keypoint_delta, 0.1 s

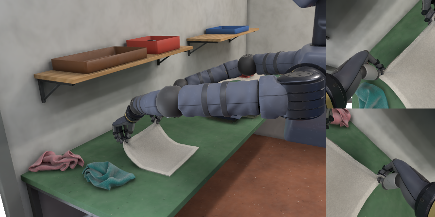R -58 540 1399, -11 99 6, -89 -12 44, 0, tips 15 47 121, 21 59 126, 4 55 124, -13 50 122, -28 52 109. L -186 540 1211, -8 99 8, 69 11 -72, 0, tips 12 -43 124, 22 -49 125, 8 -53 127, -13 -47 122, -28 -49 109. Base. Camera 647, -2 32 95, 100 5 0

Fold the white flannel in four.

R497495503496500501496500501t506534478i498472487m501489495r500500500l500500500 L497494503495501503496500503t509457473i496525486m496516491r500500500l500499500 B500500500
